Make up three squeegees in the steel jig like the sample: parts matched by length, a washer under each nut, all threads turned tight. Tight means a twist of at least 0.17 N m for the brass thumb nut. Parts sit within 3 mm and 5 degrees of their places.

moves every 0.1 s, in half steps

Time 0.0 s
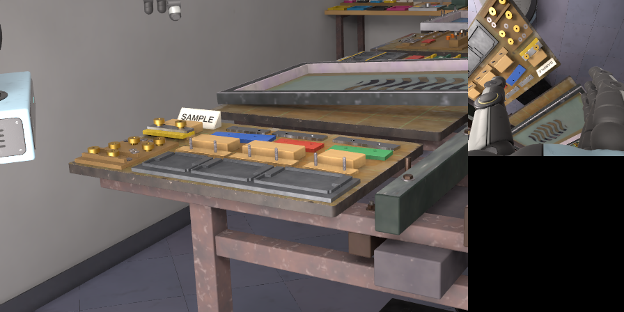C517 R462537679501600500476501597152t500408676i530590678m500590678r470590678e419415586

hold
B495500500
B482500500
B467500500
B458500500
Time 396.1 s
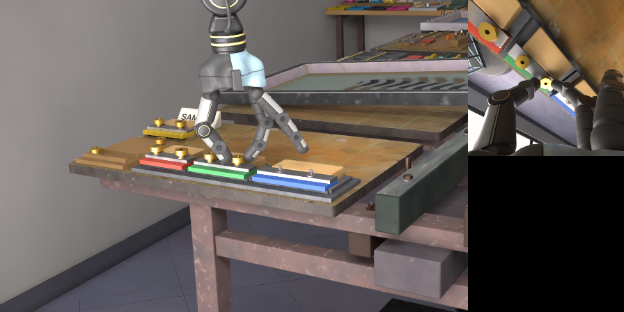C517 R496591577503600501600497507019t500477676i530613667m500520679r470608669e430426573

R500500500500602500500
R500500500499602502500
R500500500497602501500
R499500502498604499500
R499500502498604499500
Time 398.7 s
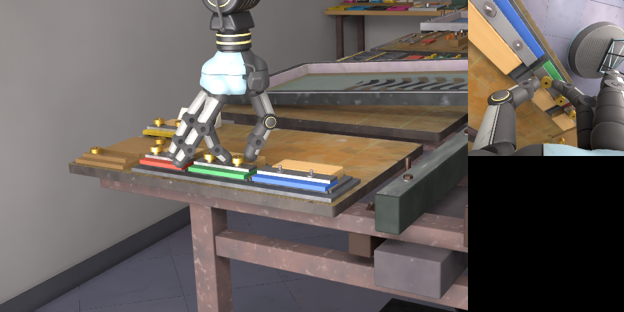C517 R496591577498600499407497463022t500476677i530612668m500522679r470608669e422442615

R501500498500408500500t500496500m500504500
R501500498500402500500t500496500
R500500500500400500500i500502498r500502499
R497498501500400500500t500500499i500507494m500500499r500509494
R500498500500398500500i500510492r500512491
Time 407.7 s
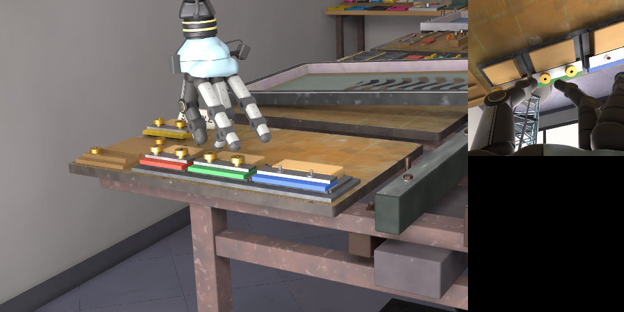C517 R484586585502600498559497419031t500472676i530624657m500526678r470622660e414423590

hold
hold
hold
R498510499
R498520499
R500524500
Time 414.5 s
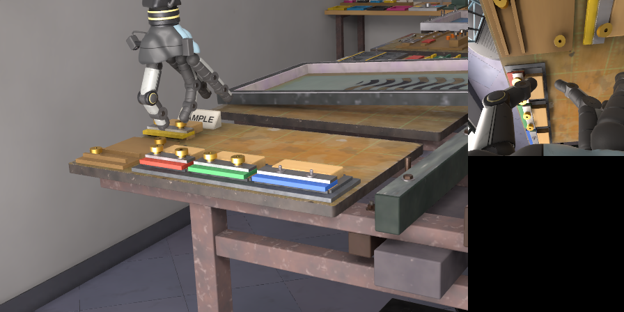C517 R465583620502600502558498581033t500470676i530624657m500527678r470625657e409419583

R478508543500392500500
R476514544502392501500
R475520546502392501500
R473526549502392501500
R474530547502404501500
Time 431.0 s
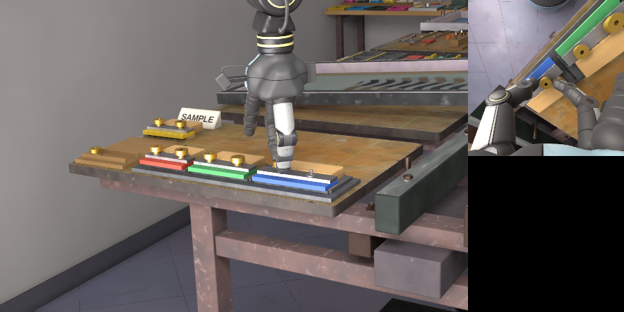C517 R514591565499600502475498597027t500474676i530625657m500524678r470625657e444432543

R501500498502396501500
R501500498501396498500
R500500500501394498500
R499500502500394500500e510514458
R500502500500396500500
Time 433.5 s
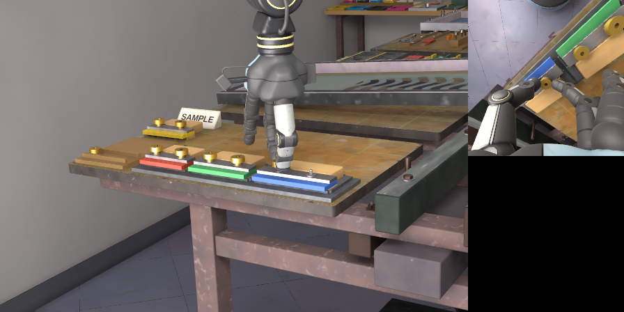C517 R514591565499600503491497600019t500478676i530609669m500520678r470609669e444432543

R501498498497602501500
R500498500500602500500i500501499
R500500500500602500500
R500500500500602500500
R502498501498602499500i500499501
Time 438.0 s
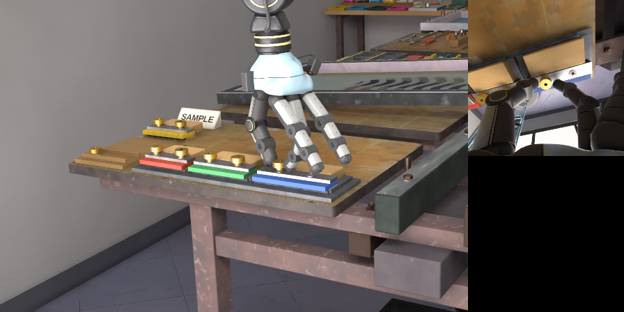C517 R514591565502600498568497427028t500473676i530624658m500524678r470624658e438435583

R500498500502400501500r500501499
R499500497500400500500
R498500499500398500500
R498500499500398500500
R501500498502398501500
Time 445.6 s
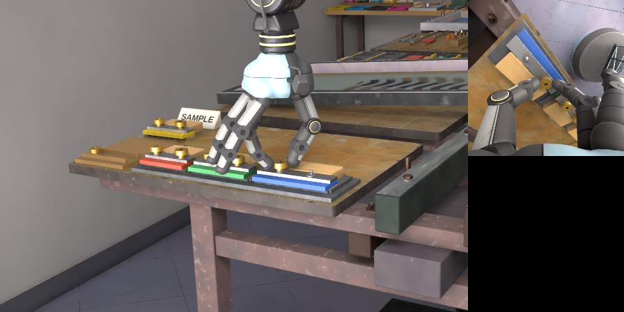C517 R514591565498600499406497465022t500476676i530609669m500522679r470608669e437449610

R500500500500402500500t500496500m500503500
R500498500500402500500
R500498500500402500500t500498500i500504497r500505497
R500500500500402500500t500500499i500510493m500500499r500510493
R498500499500402500500i500512491r500512491
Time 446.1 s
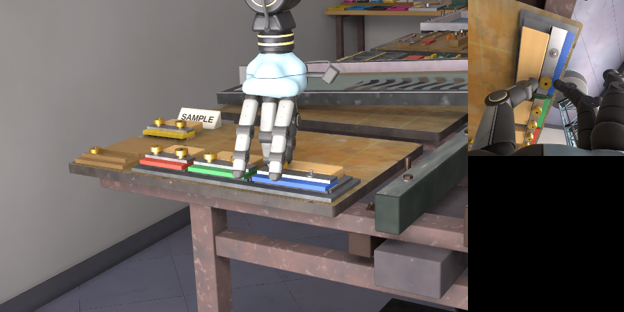C517 R514591565499600497471497404028t500473676i530613666m500524679r470613666e438440596

R498500499500402500500t500501500i500510492r500510492
R500498500500402500500i500507494r500507494e502478453
R500500500500402500500
R500500500500402500500
R500500500502400501500r500501499
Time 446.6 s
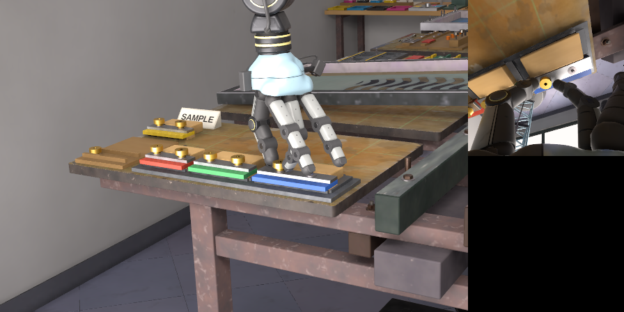C517 R514591565502600497559497419027t500474676i530623658m500524678r470624658e439435583

R500498500502398501500i500501499r500501499
R498500499500398500500
R498500499500398500500
R498500499502398501500
R501500498502398501500
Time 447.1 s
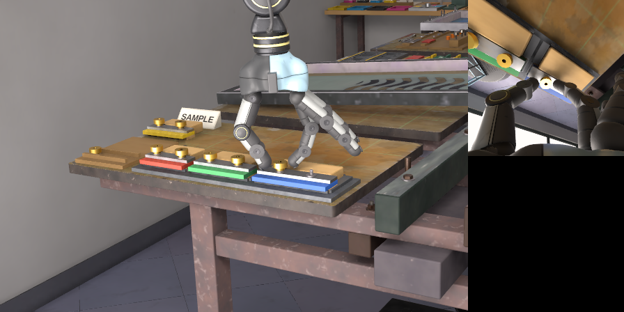C517 R514591565502600500600498502027t500474676i530624657m500524678r470625657e440431567

R501498498502398501500e507496451
R500498500500398500500
R500500500501398498500
R500500500502398501500
R499500497502398501500
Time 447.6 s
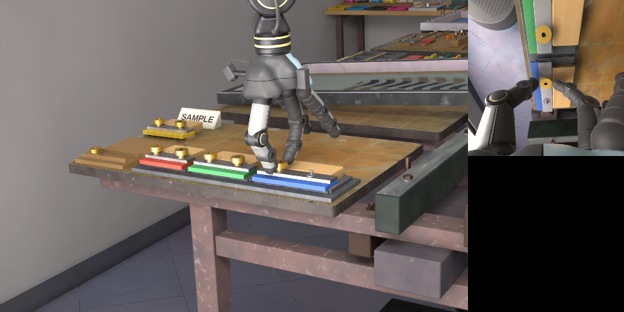C517 R514591564501600502555498583027t500474676i530624657m500524678r470625657e442431554

R500500500500396500500
R500500500500396500500
R500500500502398501500
R500500500503398499500
R501500498501398498500
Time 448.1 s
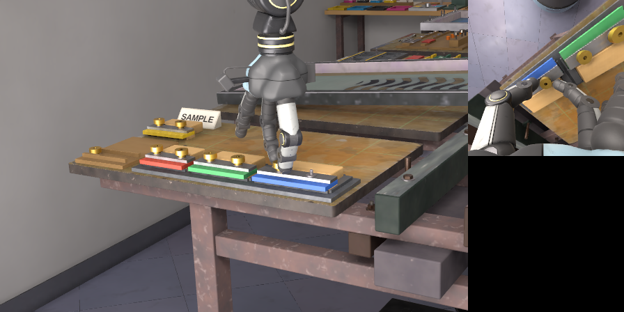C517 R514591564499600502463497593027t500474676i530624657m500524678r470625657e445433540

R500500500500398500500
R502500501500398500500
R500502500500398500500e509514460
R498502499502398501500
R500500500502412501500
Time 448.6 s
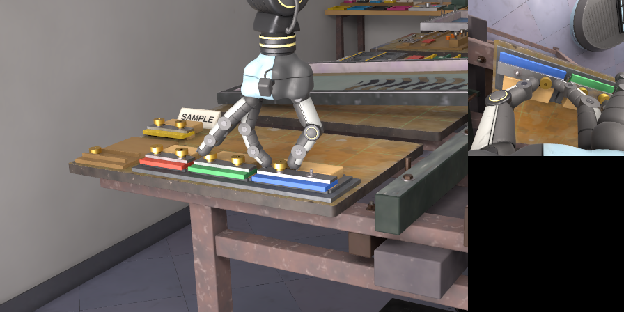C517 R514591564497600500403497522027t500474676i530624657m500524678r470625657e447436528

R500500500501432498500
R499500502501458498500
R499498502500484500500
hold
hold
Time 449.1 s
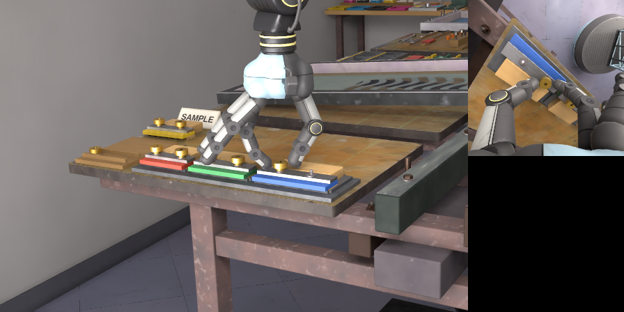C517 R514591564497600500401497488027t500474676i530624657m500524678r470625657e448438524

R500500500500500500500
hold
Rt500501500
R500500500500504500500t500505500m500496500
R499500502500510500500t500506500
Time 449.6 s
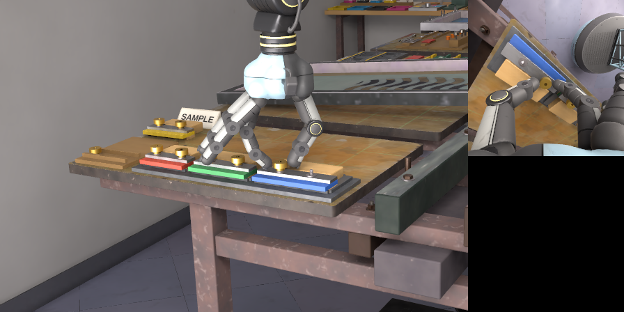C517 R514591564497600500401497490023t500476676i530624657m500522678r470625657e448438524

R499500502500524500500m500496500
R500500500500538500500t500502499m500499499
R500500500500562500500t500503498i500497503m500496498r500496504
R498500499500586500500i500495505r500493506
R497500501500600500500t500504499i500493506m500495499r500493506
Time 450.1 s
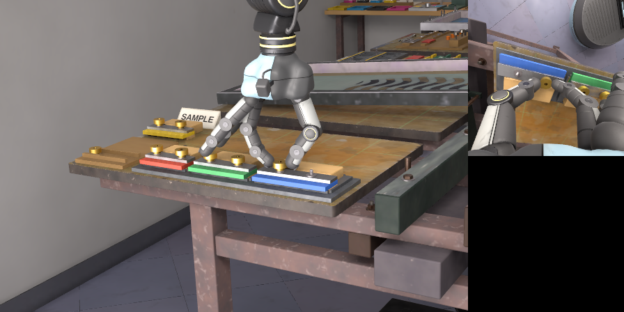C517 R514591564498600501410498544020t500477676i530622660m500521677r470620661e447436529

R500498500499602502500i500492506r500494505
R500498500499602502500i500494505r500493505
R500500500500604500500i500493505
R500500500500604500500
R500500500500602500500i500498501r500496503e490490555
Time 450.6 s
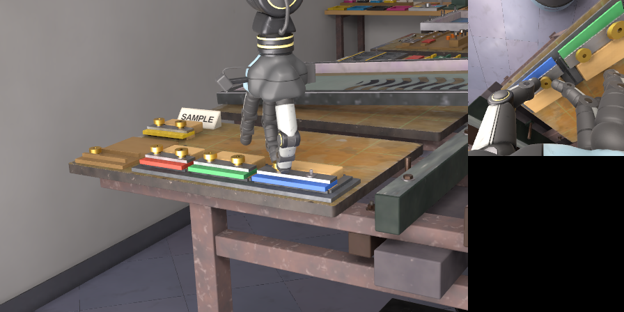C517 R514591564500600503485497599020t500478676i530611668m500521678r470612667e444432541

R500500500499602502500i500498501r500496503
R500500500499604502500i500497502
R500500500500604500500r500499500
R500500500498602499500
R500500500497602501500r500499500
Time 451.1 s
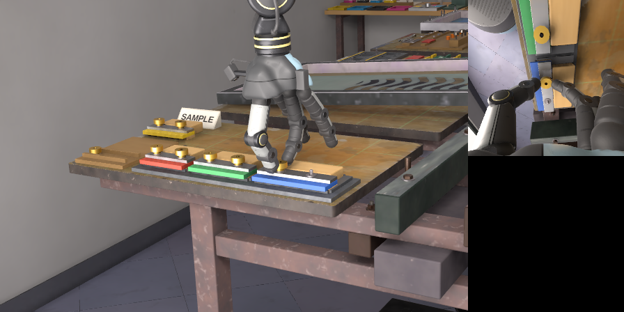C517 R514591564502600502573497568020t500478676i530608670m500521678r470608669e442431555

R500500500499602502500
R500500500500602500500
R500500500498602499500
R502500501498604499500
R502500501500604500500
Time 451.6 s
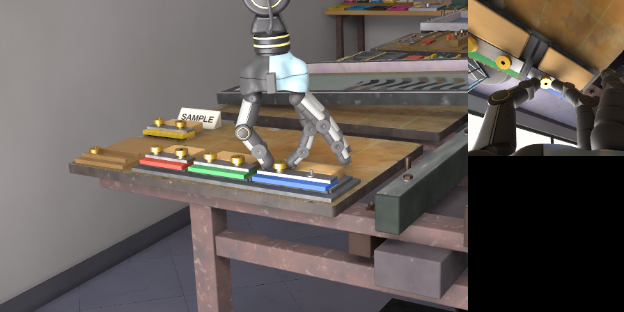C517 R514591565503600499598497479019t500477676i530608670m500520678r470608669e440432570

R500500500500602500500
R500500500500602500500
R500500500500604500500
R500500500500604500500
R501500498497602501500e494524566
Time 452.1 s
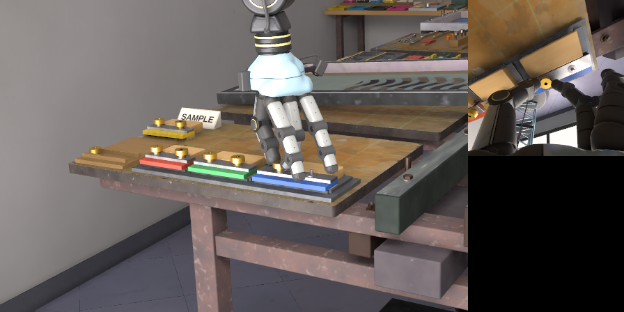C517 R514591565501600498538498407019t500477676i530608670m500520678r470608669e439435584

R500500500497598501500
R502500501500598500500
R501500498500598500500
R501502498500598500500
R500500500498598499500e496532557
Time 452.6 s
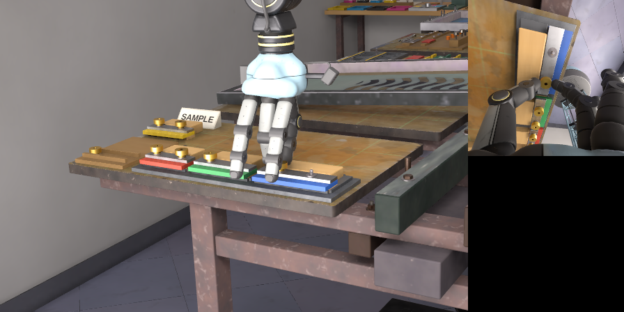C517 R514591565499600498449498414019t500478676i530608670m500520678r470608669e438442598

R500500500500598500500
R500502500500598500500
R500502500500598500500
R500500500500590500500
R500500500500572500500
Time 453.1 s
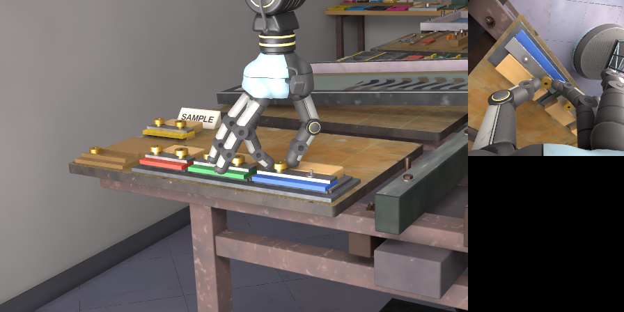C517 R514591565498600500401498484019t500478676i530608670m500521678r470608669e437450611

R500502500500546500500
R498500499500520500500
R498500499
hold
hold
R500500500500494500500t500502499m500497499e502504505
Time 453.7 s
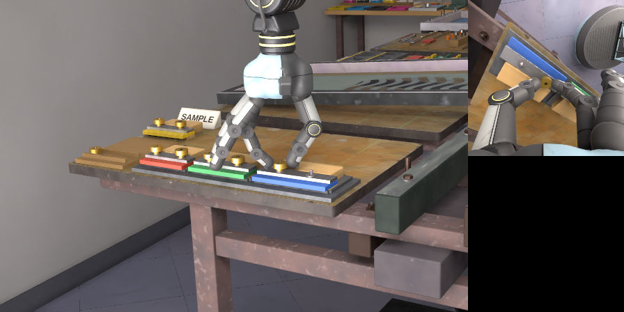C517 R514591565498600500400498498019t500478676i530608670m500521678r470608669e437452614

R500500500500488500500t500501500m500500501e501502503
R500500500500474500500t500499500m500501500
R500500500500456500500t500499500m500501500
R498500499500432500500t500498500m500501499
R501500498500412500500t500498500m500502500
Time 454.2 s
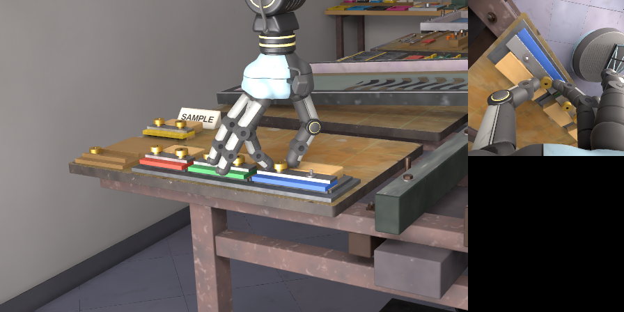C517 R514591565498600499407498464022t500476676i530608670m500522678r470608669e437449610

R500498500500402500500t500497500m500503500
R500500500500402500500m500502500
R498500499500402500500i500502499m500501500r500502499
R500498500500402500500i500509494r500509494
R500498500500402500500i500512491r500512491
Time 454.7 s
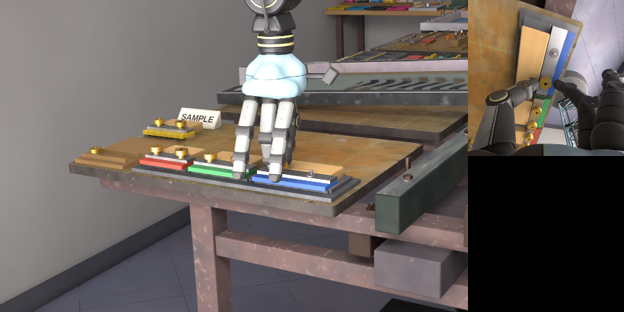C517 R514591565499600498471497404027t500474676i530611668m500524678r470610668e438441597

R500500500500402500500i500511491r500512491
R500500500500402500500i500508493r500509493
R500500500500402500500i500505495
R500498500500402500500i500503497r500503498e503482451
R498500499502402501500i500502498
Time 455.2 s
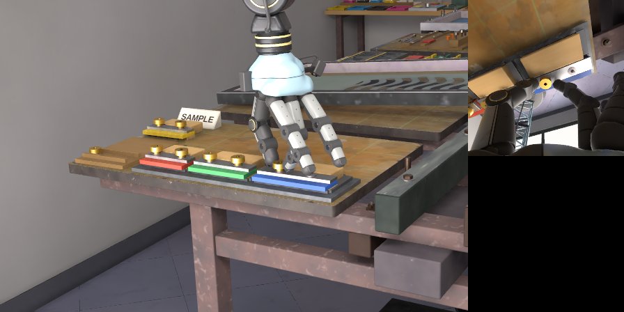C517 R514591565501600497559497419027t500474676i530623658m500524678r470624658e439435583

R498500499502400501500
R499500497500402500500
R501498498500402500500i500501500
R500500500502398501500
R500500500502404501500
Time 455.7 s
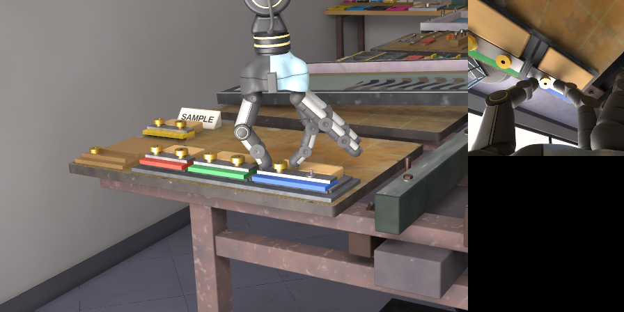C517 R514591565502600499600498500027t500473676i530626656m500524678r470625657e440432568

R501500498500424500500
R500498500501448498500
R500500500502474501500
hold
hold
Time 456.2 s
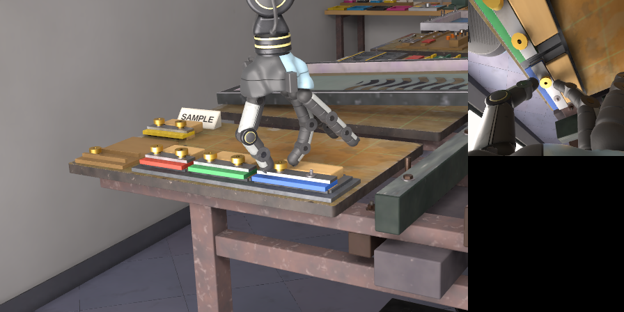C517 R514591564502600501591498541027t500473676i530625657m500524678r470625657e441431561

hold
hold
hold
R499498502501506498500t500504499m500497500
R497498501501514498500t500506499m500495500
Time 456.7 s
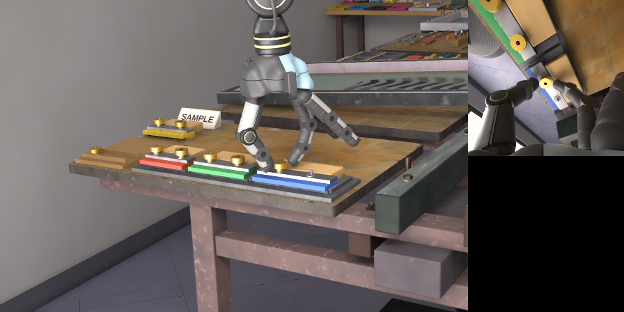C517 R514591565503600501592497538025t500475676i530625657m500523678r470625657e441431561

R498498499500524500500m500495500
R500500500500534500500t500505500m500495500e497502530
R502502501500548500500t500503499m500494498
R499500502498558499500t500511496i500497503m500483493r500497503
R500500500498564499500t500518492i500493506m500473487r500493506
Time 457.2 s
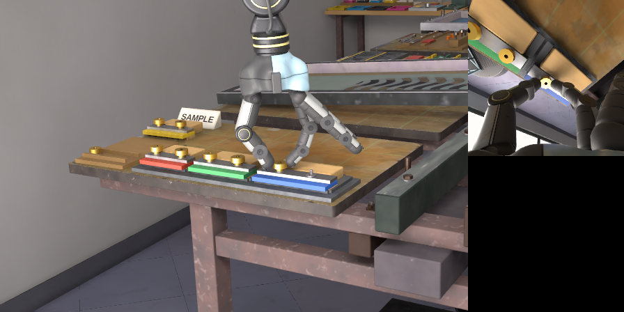C517 R514591565503600500600497498017t500478676i530623658m500519678r470623658e440431568

R500500500500566500500t500520491i500491508m500470486r500491507
R500500500500564500500t500520491i500492506r500490508
R500502500500564500500t500518493i500492506m500475489r500493505
R497508501499564502500t500510496i500494504m500481491
R499508502499564502500t500510496m500480490
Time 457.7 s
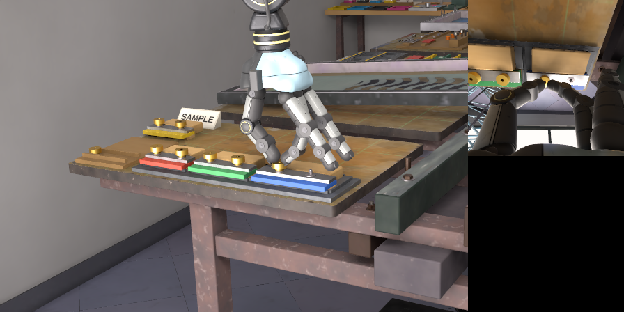C517 R514590564502600498581497441003t500486672i530607671m500512675r470609669e439433578

R499510502500564500500t500511496i500501499m500479490r500497501
R499510502500564500500t500512495i500503498m500478489r500496502
R499510502500564500500m500477488r500494503
R501510503500566500500i500504498r500492504
R501510503500566500500
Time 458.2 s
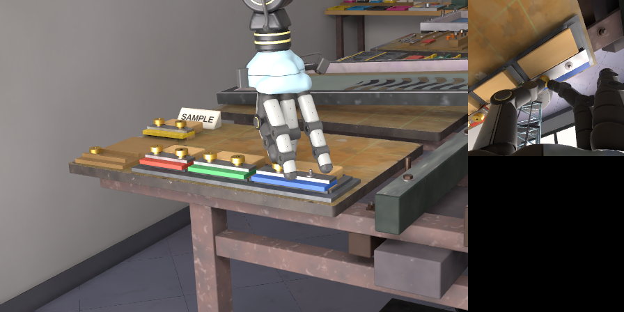C517 R514590564501600498532498405003t500486673i530607671m500512675r470601673e438435587

R501510503500564500500r500493504
R501510503500564500500i500499500r500494503
R501510503500564500500i500497501
R503510503500566500500i500496502
R503510503500562500500i500494503
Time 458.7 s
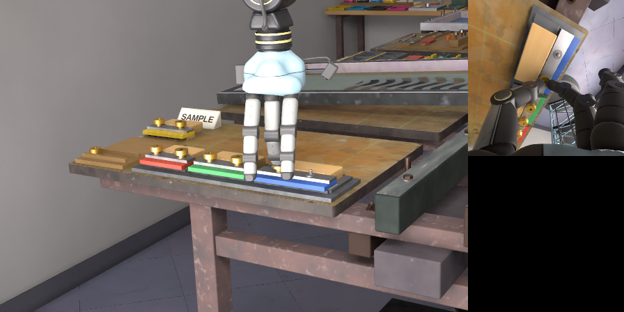C517 R513590564500600498474498404003t500486673i530604672m500512675r470595676e437439595

R504508502500538500500i500493503
R504510502499514502500
Rt500512495i500495502
hold
R502500501
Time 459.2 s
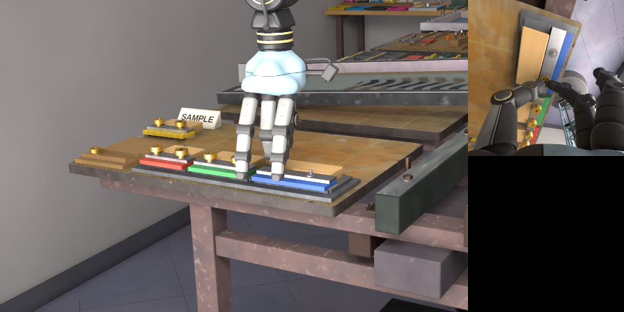C517 R513589565499600498463498407003t500486673i530596675m500513676r470595676e437441598

hold
hold
hold
R500500500
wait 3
Ri500498501
R500504500t500509496i500502499m500480490r500504498
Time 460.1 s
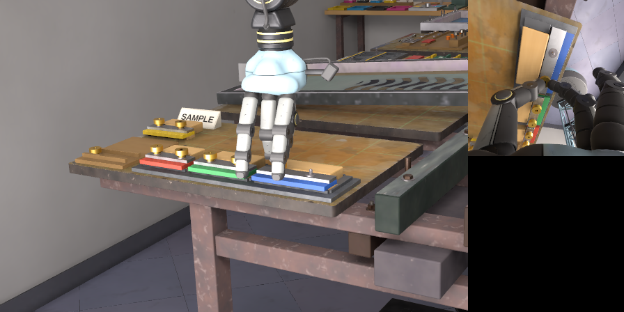C517 R514589565499600498463498407003t500487673i530595676m500513676r470595676e437440598

R502508501t500499500i500514493m500494497r500516491
R502510501t500488502i500520489m500509501r500524485
Rt500484503i500521487m500514502r500521486
Rt500481504i500515489m500516503r500514489
Rt500480505i500510491m500510502r500509493
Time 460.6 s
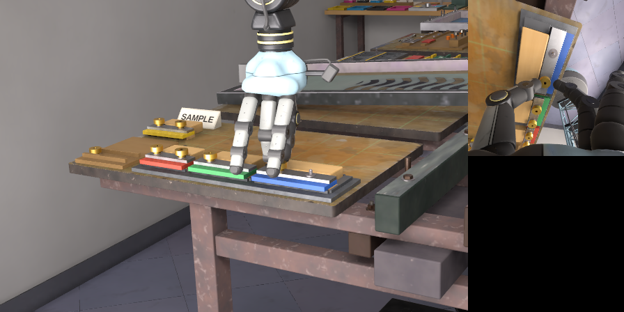C517 R514590565499600498463498407028t500475675i530620661m500526678r470620660e437441598

Rt500483504m500503501
Rt500496501i500505496
Rt500503500i500503497m500499500
hold
R499494502t500504499i500505496
